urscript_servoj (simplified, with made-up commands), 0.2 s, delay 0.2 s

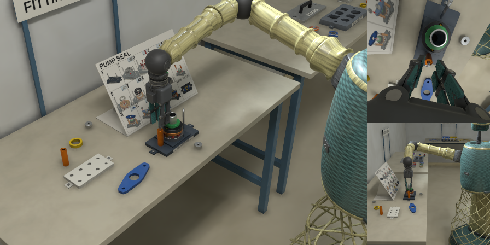R joints 108 49 71 106 100 82 3, 733 -228 132, 0 1 -100, -77 63 0, 28. Torso joints 619. Base. Camera 632 1157 1112, 1 -81 -58, -100 -1 0
servoj([1.8924, 0.8589, 1.2404, 1.8435, 1.7527, 1.4270, 0.0520])
rq_move(192)
set_torso([0.619])
set_base([0.000, 0.000, 0.0000])

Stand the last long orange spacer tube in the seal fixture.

servoj([1.9177, 0.8570, 1.2486, 1.8365, 1.7780, 1.4526, 0.0461])
set_base([0.000, 0.000, 0.0002])
